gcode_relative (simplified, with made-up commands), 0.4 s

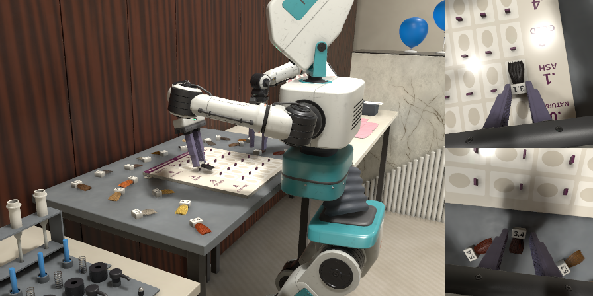R 344 -243 32, 0 0 -100, 100 -10 0, 43. L 444 68 38, -26 1 -97, 6 100 0, 29. Base. Camera -259 1323 524, 42 -86 -29, -90 -44 1

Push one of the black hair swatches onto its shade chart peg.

T1 G91 G1 X0.0 Y-0.4 Z-17.4
T2 G91 G1 X-0.3 Y-0.8 Z-14.9 A0.0 B0.0 C0.0 S16.3
